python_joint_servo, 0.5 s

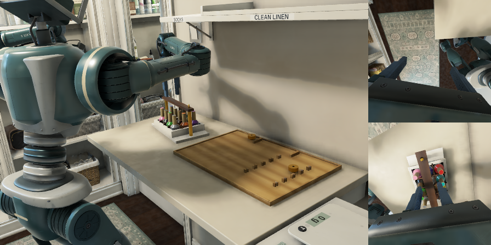R joints 91 17 -82 74 -92 99 -2, 529 -62 151, 0 -1 -100, 86 -52 0, 38. L joints 146 74 -121 134 -63 98 -162, 290 282 231, 0 0 -100, -64 -77 0, 110. Torso joints 405. Base. Camera -594 -876 483, 78 53 -32, 54 -84 -8
right.servo_j([1.580, 0.294, -1.423, 1.296, -1.606, 1.725, -0.030])
right.gripper.move(0.038)
left.servo_j([2.554, 1.288, -2.107, 2.332, -1.104, 1.704, -2.827])
left.gripper.move(0.110)
torso.move(0.405)
base.move(0.000, 0.000, 0.000)

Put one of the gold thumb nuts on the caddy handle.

right.servo_j([1.571, 0.626, -1.385, 1.609, -1.565, 1.766, -0.046])
